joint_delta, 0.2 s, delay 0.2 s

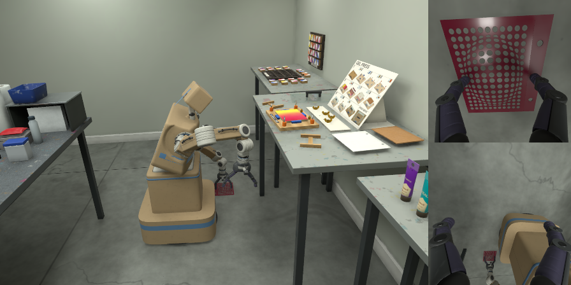R joints 170 51 -142 106 -84 33 -57, 397 -431 537, -14 0 -99, -98 -12 14, 126, tips 0 -87 138, 0 87 138. L joints 26 22 -5 51 -31 -44 29, 322 405 16, 0 0 -100, -100 0 0, 112, tips 0 64 146, 0 -64 147. Torso joints 8. Base. Camera 298 -1846 1412, -1 92 -40, 100 -1 -6

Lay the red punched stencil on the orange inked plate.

R501500500500499500500500t500500500i500500500 L447507506550501507512501t500500500i500500500 B500500500
